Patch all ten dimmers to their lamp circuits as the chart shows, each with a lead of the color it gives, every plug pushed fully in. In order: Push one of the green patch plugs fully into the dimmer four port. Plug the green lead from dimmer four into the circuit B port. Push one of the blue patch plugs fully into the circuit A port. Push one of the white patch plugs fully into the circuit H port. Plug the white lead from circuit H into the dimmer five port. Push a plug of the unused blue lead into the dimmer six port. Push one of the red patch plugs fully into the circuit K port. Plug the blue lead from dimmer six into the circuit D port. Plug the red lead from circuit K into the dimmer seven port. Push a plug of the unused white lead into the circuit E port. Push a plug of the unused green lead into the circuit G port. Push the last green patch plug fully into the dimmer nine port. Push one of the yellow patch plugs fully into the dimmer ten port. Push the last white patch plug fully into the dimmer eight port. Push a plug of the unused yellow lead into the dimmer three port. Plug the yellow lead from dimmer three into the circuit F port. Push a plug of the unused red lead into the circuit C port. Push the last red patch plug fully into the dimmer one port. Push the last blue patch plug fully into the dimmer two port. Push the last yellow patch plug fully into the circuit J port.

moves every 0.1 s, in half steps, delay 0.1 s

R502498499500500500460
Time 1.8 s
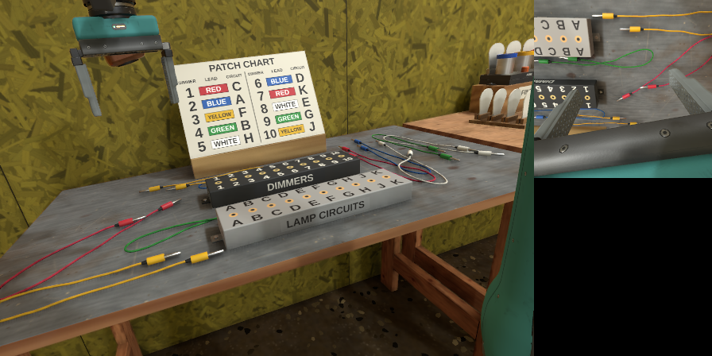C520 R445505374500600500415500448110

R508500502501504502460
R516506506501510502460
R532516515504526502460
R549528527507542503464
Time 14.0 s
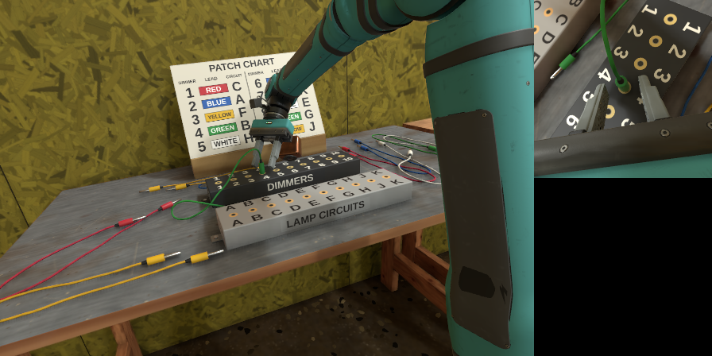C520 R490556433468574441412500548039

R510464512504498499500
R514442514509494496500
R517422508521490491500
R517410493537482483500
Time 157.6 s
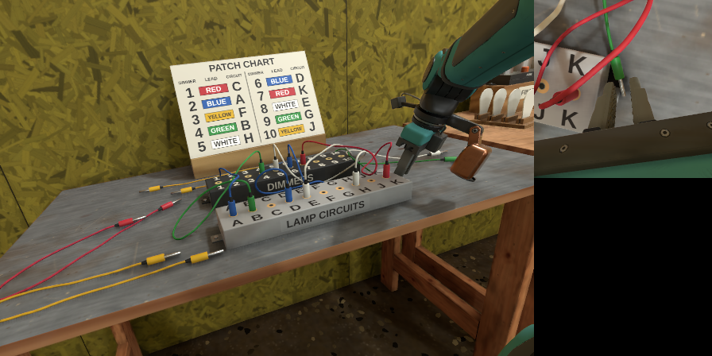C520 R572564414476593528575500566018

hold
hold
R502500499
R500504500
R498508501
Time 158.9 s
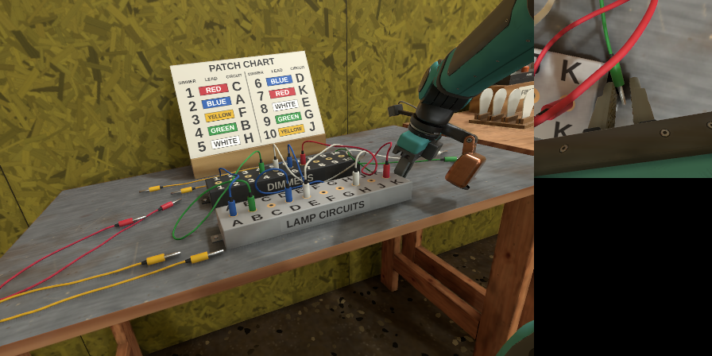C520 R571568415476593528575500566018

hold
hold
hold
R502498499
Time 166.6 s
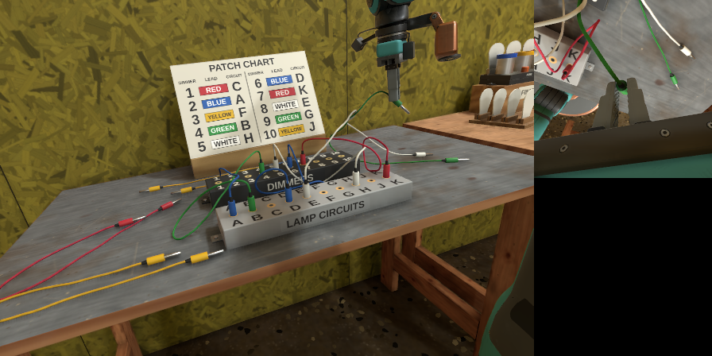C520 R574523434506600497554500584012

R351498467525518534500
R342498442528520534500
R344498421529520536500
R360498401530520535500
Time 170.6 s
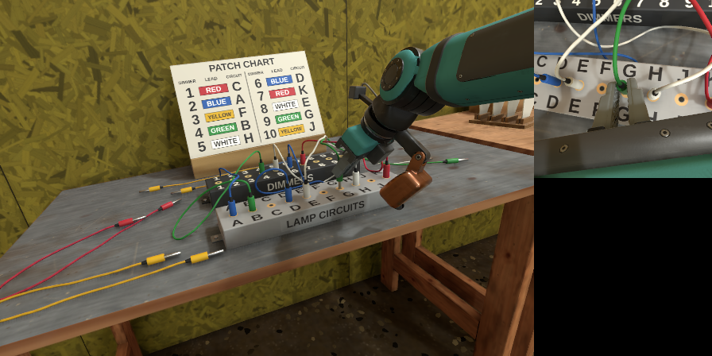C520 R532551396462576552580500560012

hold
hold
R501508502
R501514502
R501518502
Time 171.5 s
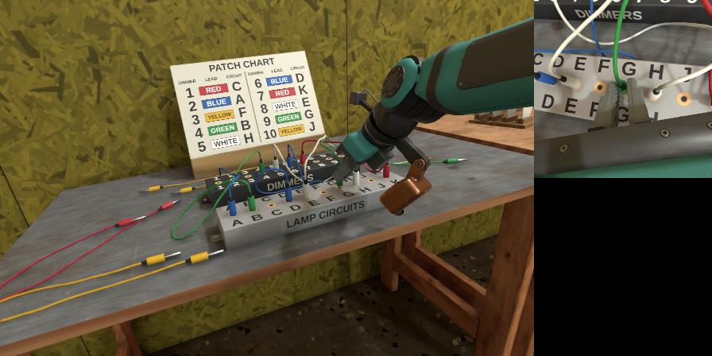C520 R532554396461576553580500560012

R501524502
R501526502
R499530503
hold
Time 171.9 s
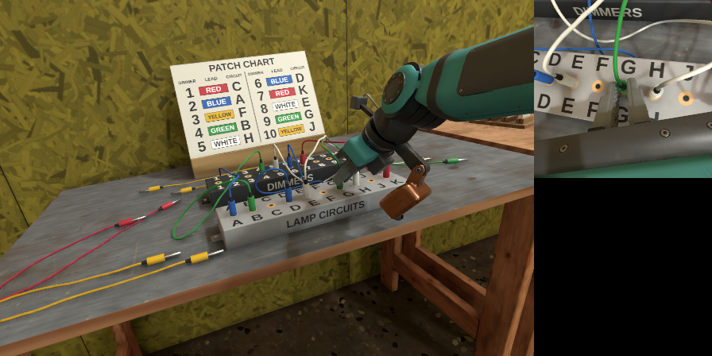C520 R532556396461575553580500560012

hold
R499522503
R501514502
R501512502
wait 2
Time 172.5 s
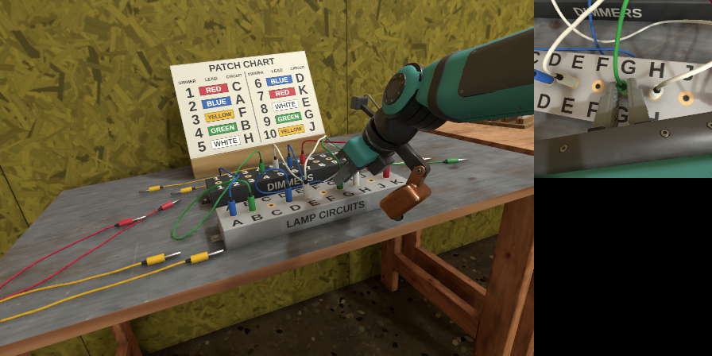C520 R532556396461575554580500559012

hold
R501516502497502499500
R501520502
R501524502
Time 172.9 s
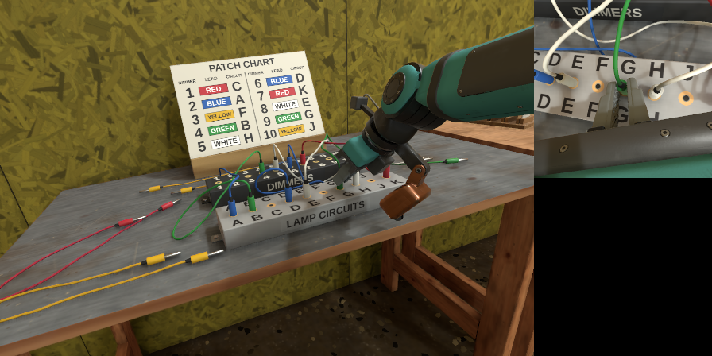C520 R532556396461575553580500559012

R499530503497500499500
R499534503
R499538503
hold
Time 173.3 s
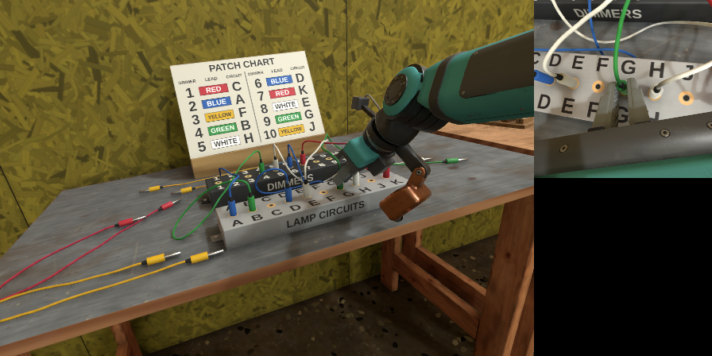C520 R532556396460573555581500559012

R499536503
R501524502
R501514502
R501510502
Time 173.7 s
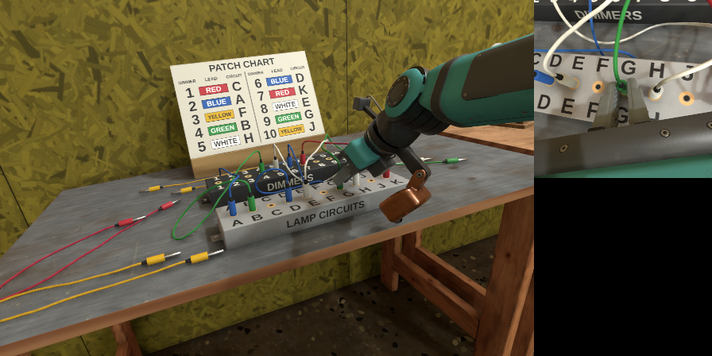C520 R532556396459573556581500559012

hold
hold
hold
R501516502499500498500
R501522502
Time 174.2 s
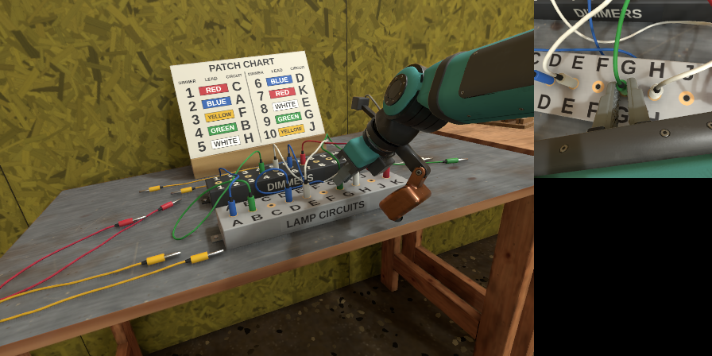C520 R532556396460574554581500559012

R501528502
R499534503
R499540503
R499544503
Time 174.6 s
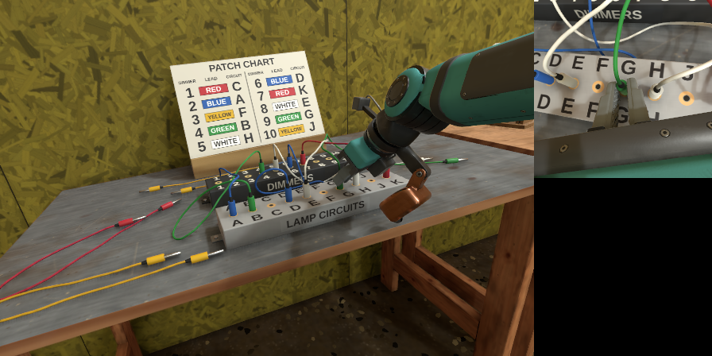C520 R532556396459573555581500559012

R499546503
R499542503
R499526503
R501512502
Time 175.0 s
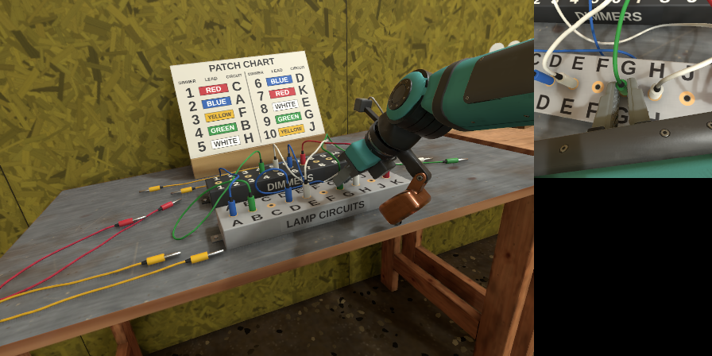C520 R532556396459571557581500559012

R501508502
R501508502492500496500
hold
hold
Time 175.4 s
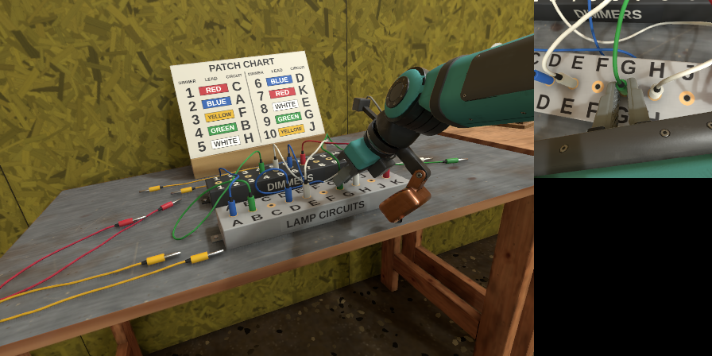C520 R532556396460573555581500559012

R501504502499500498510
R502500499500500500506
R506490494
R511472488497500499500
R519436482491496494500
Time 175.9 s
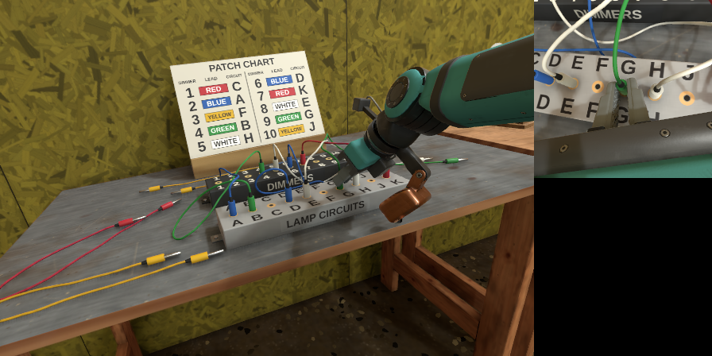C520 R532556396459573555581500559012

R529396478485492488500
R532374486477484479500
R533368500469480475500
R542378516467476472500
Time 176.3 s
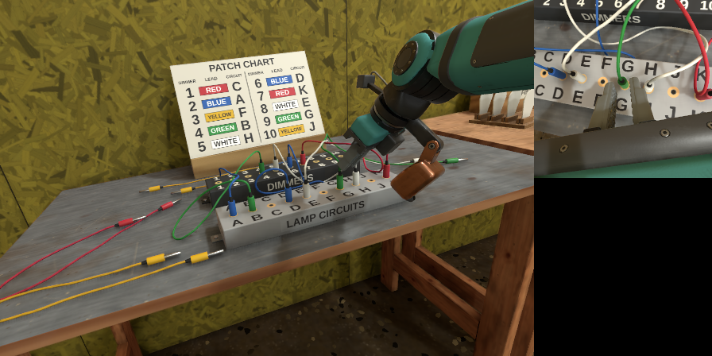C520 R535544393461578550579500562018

R559394531467472469500
R582418549470470469500
R604436563472468468500
R627458576473466470500
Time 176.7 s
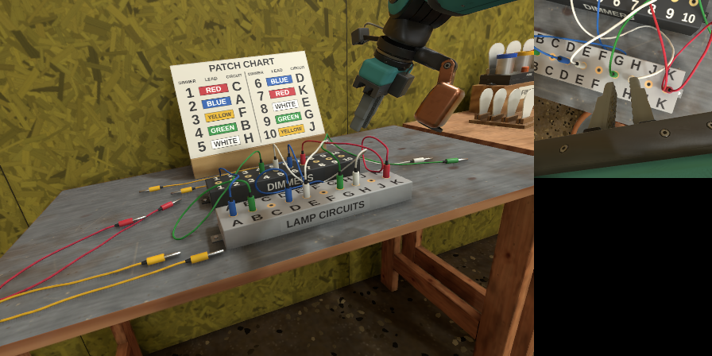C520 R543527397469590530569499572018

R643472585476464471500
R653486590478464471500
R657494593481466472500
R660500593484466472500
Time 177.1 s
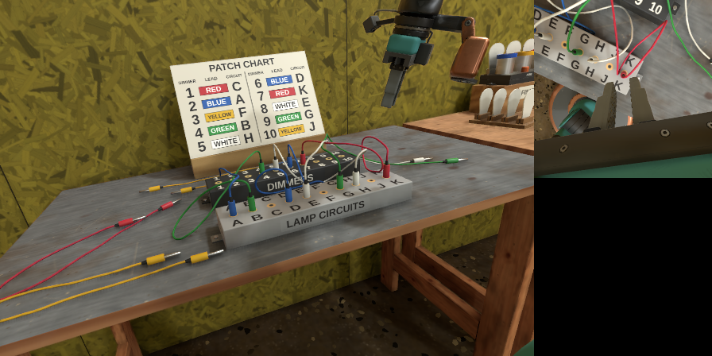C520 R563521409480597513554500584018

R659506592486466471500
R655518589486464468500
R647530585488464467500
R633550578488464464500
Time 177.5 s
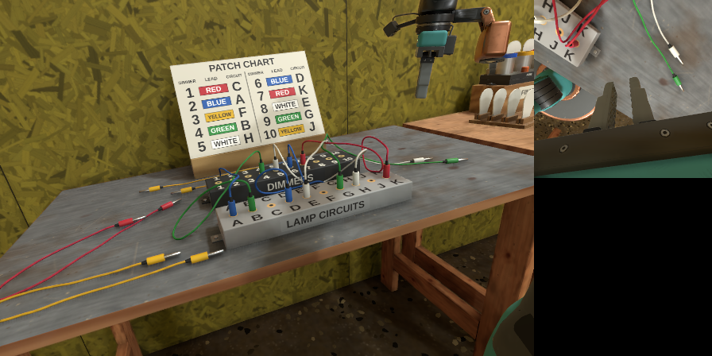C520 R587521423493600502538501592018

R620568569491466465500
R605590560495466463500
R588608550495466463500
R570622540496466462500
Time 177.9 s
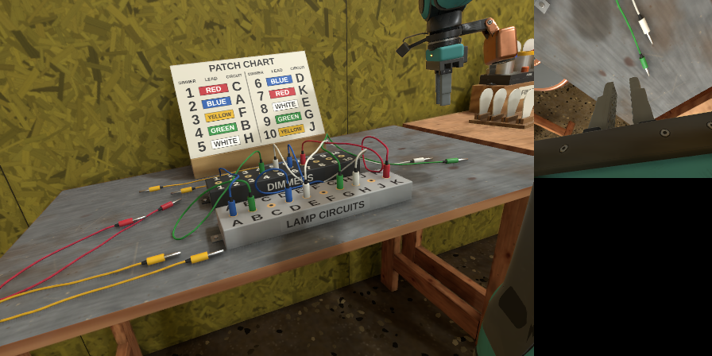C520 R607531435511599497520501598018

R553624530497470466500
R537604519498476472500
R522576512501484480500
R512544507501490487500
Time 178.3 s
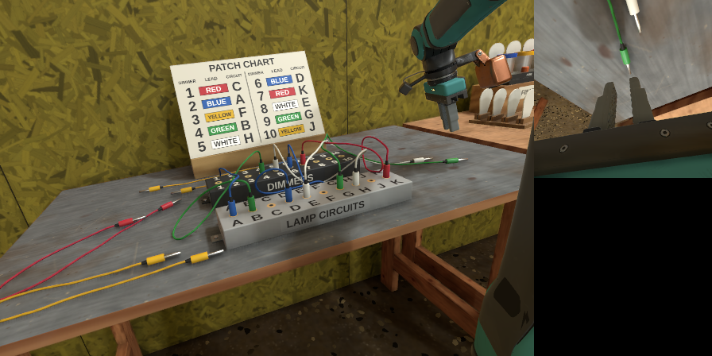C520 R617549441529596498504501600018

hold
hold
hold
hold
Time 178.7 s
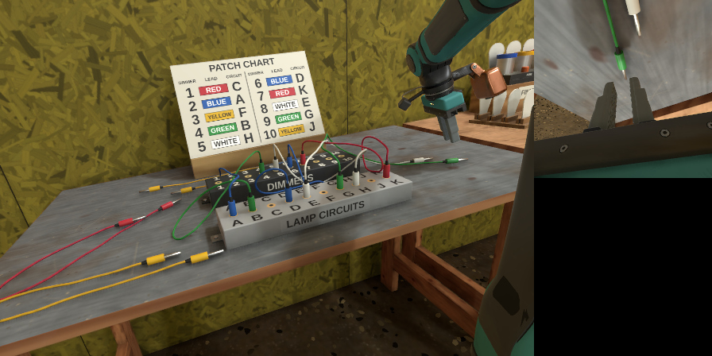C520 R618555442535594499500501600018

hold
hold
R499498496
R498498494
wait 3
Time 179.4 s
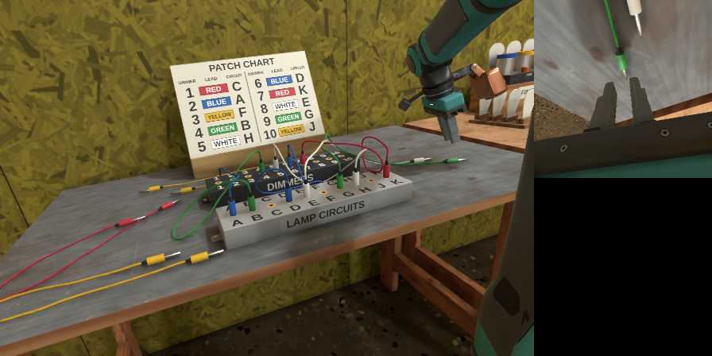C520 R618555442535594499500501600018

R501500497501500494510
R502506499502500484500
R503516498502502467500
R503528498501504451500
R504542499500504438500
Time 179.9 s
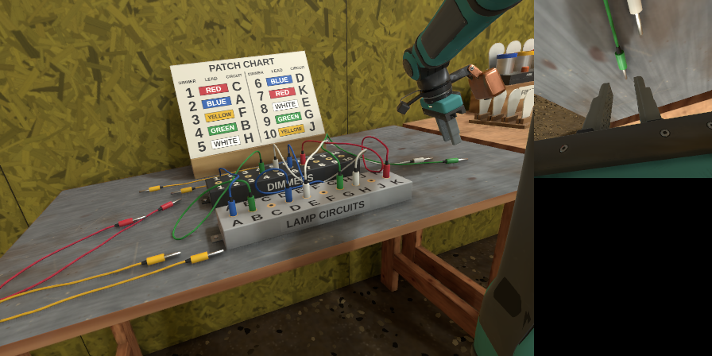C520 R619556442541591500500500600028

R504550499499504433500
R503552501499502443500
R502546499500500457500
R502536499500500474500
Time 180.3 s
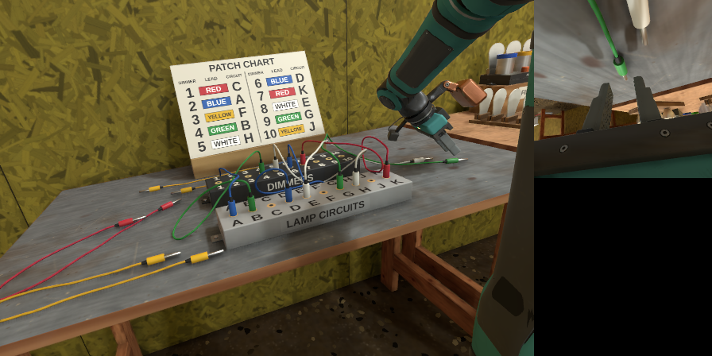C520 R619564442568573498503500600028

R501524497500500486500
R501514497
hold
hold
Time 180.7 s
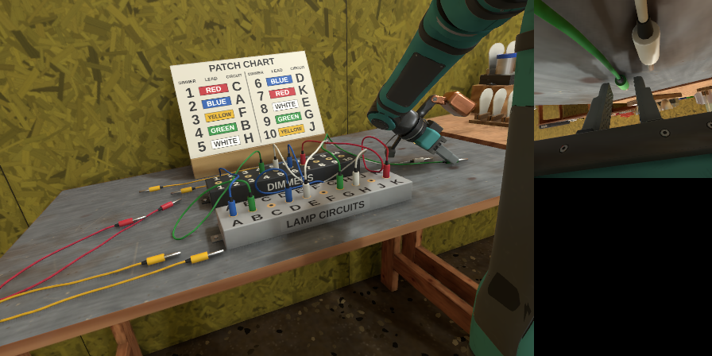C520 R620569442576565498503500600028

R499498498
hold
hold
R499496498500500500472
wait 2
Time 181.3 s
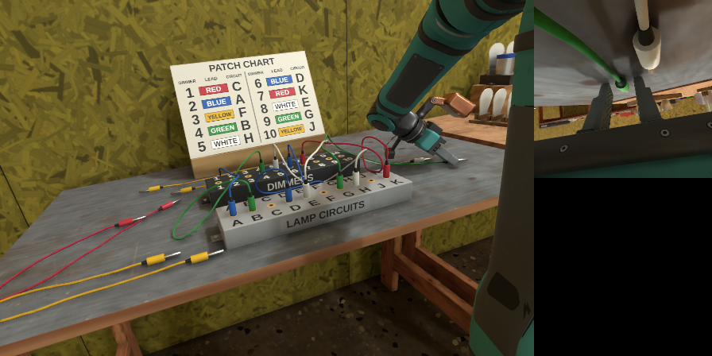C520 R619569442576565498503500600026

hold
R501498497
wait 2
R499484498502500506500
R498466497502500513500
R493432497502496525500
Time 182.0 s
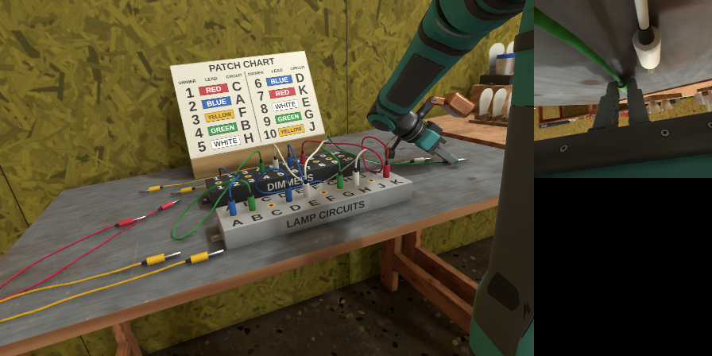C520 R620569442576565498503500600011

R488398496502490535500
R479366494500482543500
R470342494499476549500
R460334490498470547500
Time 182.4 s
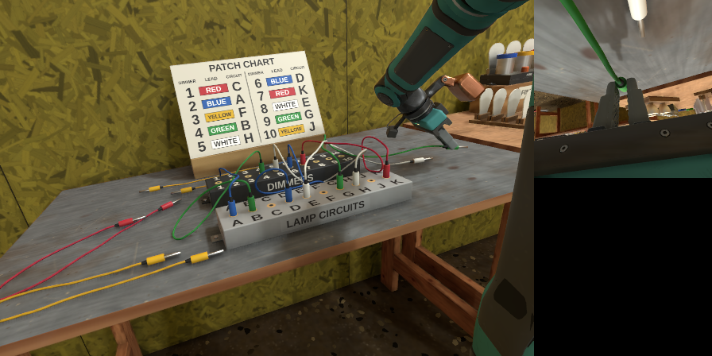C520 R618557442565576501499500600011

R450334490495466547500
R435350488494462545500
R418370485491462544500
R397404482490462543500
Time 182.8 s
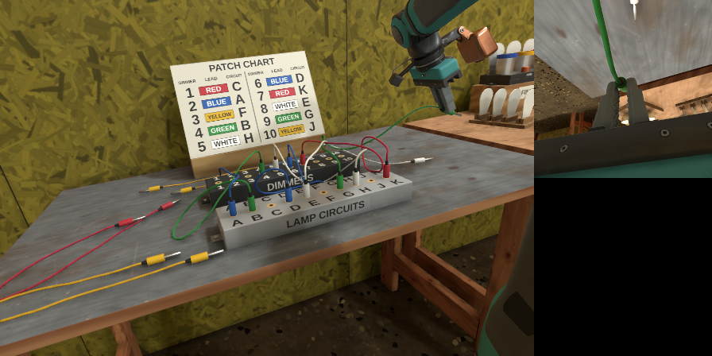C520 R611531440542590508482500598011

R379432477489464541500
R358462474486464540500
R341482471483464540500
R330494468480464539500
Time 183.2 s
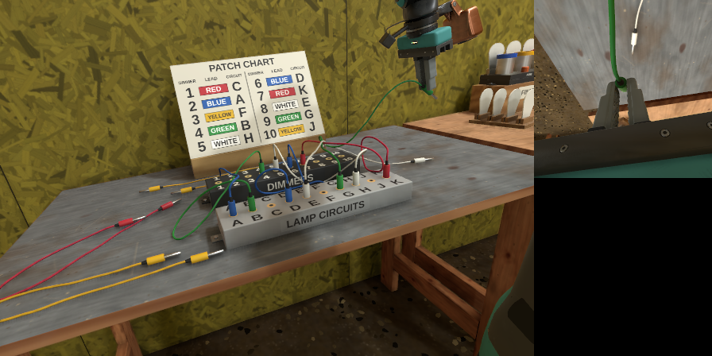C520 R594518438520598508462500593011

R325500467478462539500
R323500464475462538500
R324502465473462539500
R328502472470462539500
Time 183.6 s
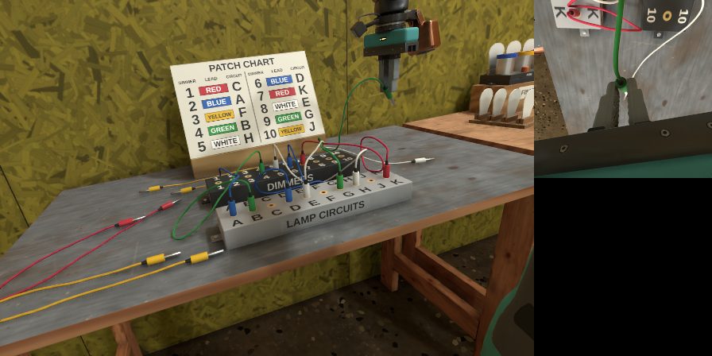C520 R567518433499600500444500583011

R338502483467462536500
R366500504467464534500
R401500527468466528500
R445504555471470524500
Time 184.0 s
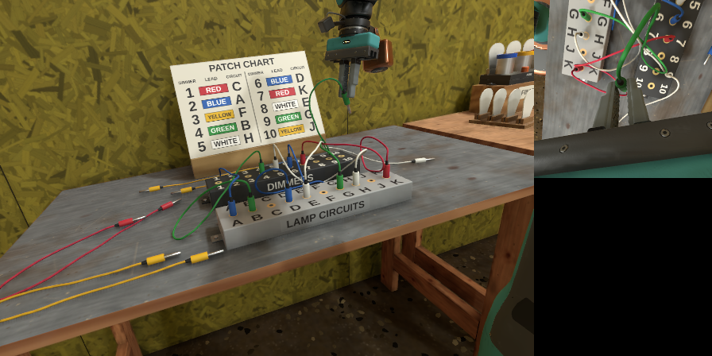C520 R542518430482597482428500570011

R479514574473472520500
R500538579473474520500
R509562571470472520500
R510598551469470518500
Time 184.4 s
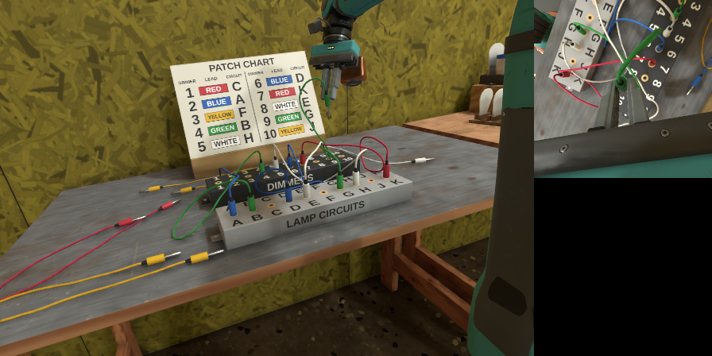C520 R535519440475590464418500557011

R508624533469470518500
R504628517476476514500
R502610506482484509500
R500578500
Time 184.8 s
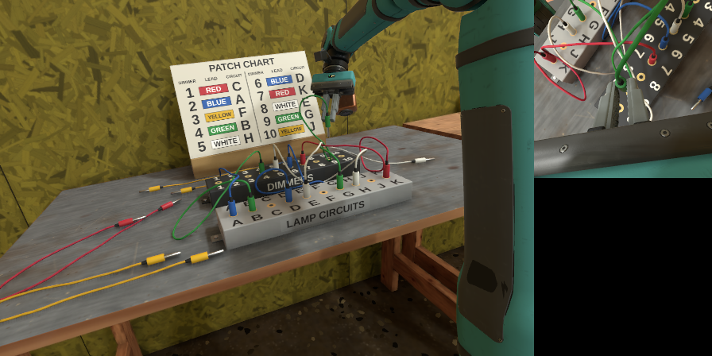C520 R537536447473579445410500544011

R501548497
R501524497
hold
hold
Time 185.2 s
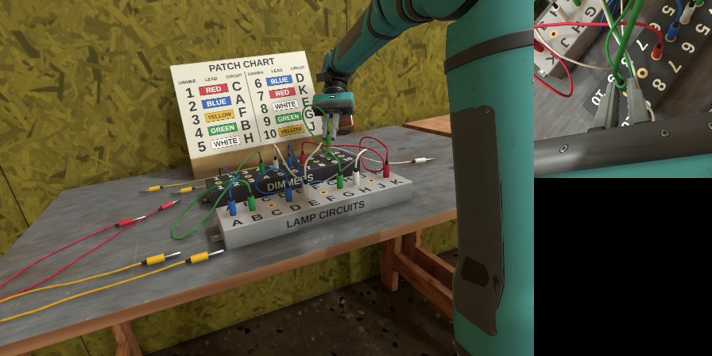C520 R537547447474576441409500540011

hold
R499498498
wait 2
R499502498
R499506498497500499500
R499510498
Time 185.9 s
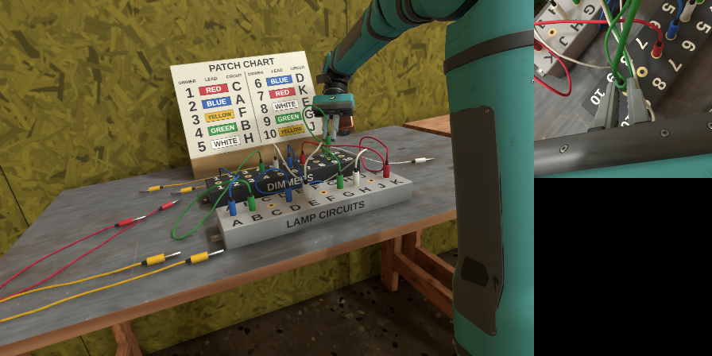C520 R537548448474577441409500540011

R499512498
R501512497
R501512497
R501512497
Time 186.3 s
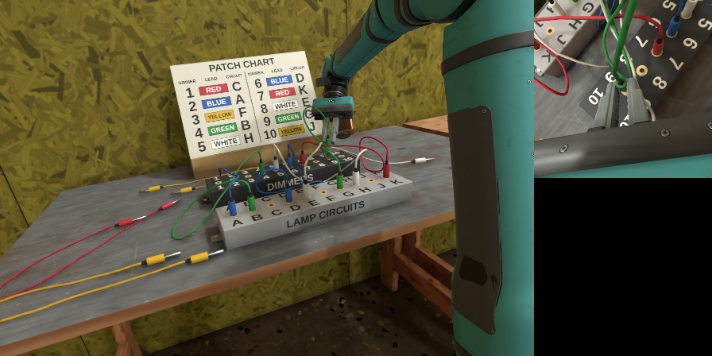C520 R537550448474576440409501540011

R499512498
R499512498
R499510498
R499512498
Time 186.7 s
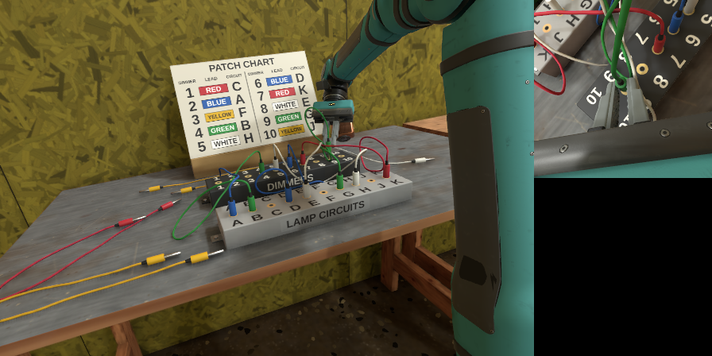C520 R537552448474576440409501540011

R501514497
R501514497
R501514497
R499514498
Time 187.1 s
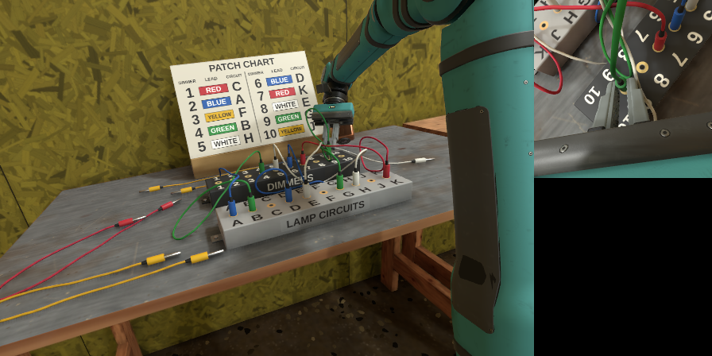C520 R537554448474576440409500540011

R499518498
R499520498
R498520497
R499520496
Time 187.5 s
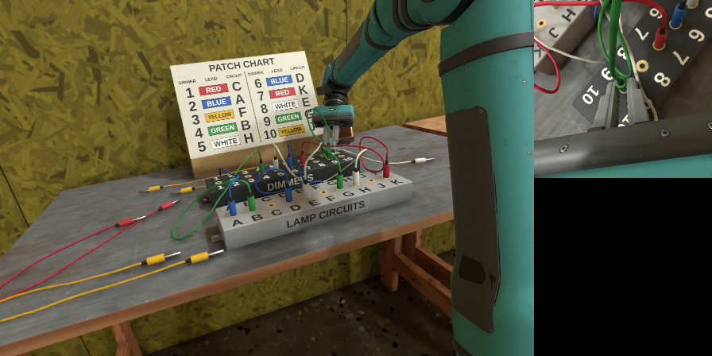C520 R537555448474575440409500540011

R499520496
R499520496
R499522496
hold
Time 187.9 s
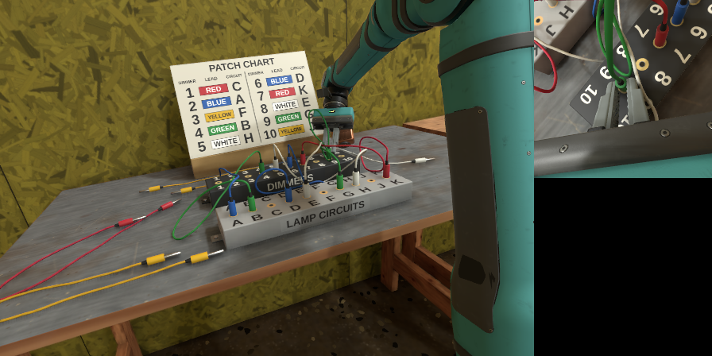C520 R537557448474575440409500540011

R499498498500500500500
R499498498502500499500
hold
hold
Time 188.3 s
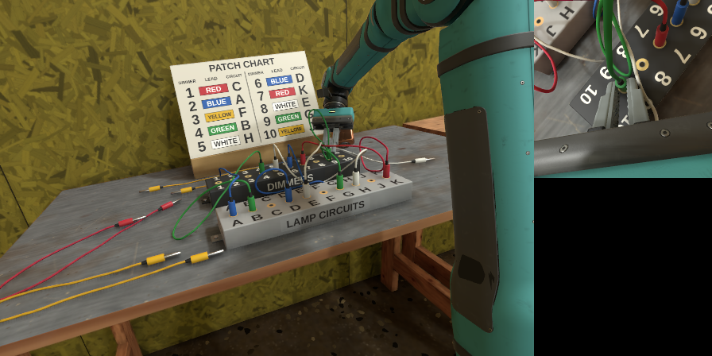C520 R537557448474575439409501540011

hold
hold
R501498497503500501510
R500496500503500501506
R502486503
